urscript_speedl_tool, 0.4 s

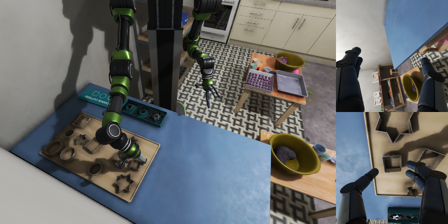R -154 745 302, 0 100 1, -96 0 27, 60, tips 0 -39 145, 12 39 146, -12 38 147. L 277 671 644, 17 32 -93, -6 95 31, 126, tips 0 75 145, 12 -74 147, -12 -74 147. Base. Camera 1612, 1 77 64, 100 -1 0

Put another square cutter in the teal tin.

speedl(in_tool([0.001, -0.001, 0.005, 0.00, -0.01, 0.00]), a=5) # right
rq_move(133) # right
set_thumb([0.000, 0.000, 0.000]) # right
set_index([0.000, 0.000, 0.000]) # right
set_middle([0.000, 0.000, 0.000]) # right
speedl(in_tool([0.000, 0.000, 0.000, 0.00, 0.00, 0.00]), a=5) # left
rq_move(0) # left
set_thumb([0.000, 0.000, 0.000]) # left
set_index([0.000, 0.000, 0.000]) # left
set_middle([0.000, 0.000, 0.000]) # left
set_base([0.000, 0.000, 0.000])
